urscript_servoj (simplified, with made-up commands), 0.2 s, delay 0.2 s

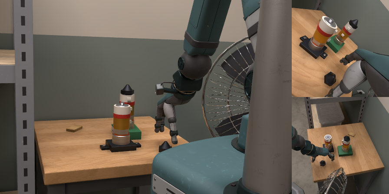R joints 14 17 140 -14 0, 473 -84 52, 0 0 -100, 97 -24 0, 96, tips 15 -12 123, 21 102 126, 4 106 126. Torso joints 625. Camera -292 488 334, 82 -54 -19, -54 -84 5
servoj([0.2373, 0.2958, 2.4442, -0.2412, 0.0020])
rq_move(0)
set_thumb([0.015, -0.012, 0.123])
set_index([0.021, 0.102, 0.126])
set_middle([0.004, 0.106, 0.126])
set_torso([0.625])

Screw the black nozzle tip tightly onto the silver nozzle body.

servoj([0.2383, 0.3060, 2.4434, -0.2519, 0.0001])
set_thumb([0.015, -0.013, 0.123])
set_index([0.020, 0.106, 0.123])
set_middle([0.004, 0.097, 0.125])
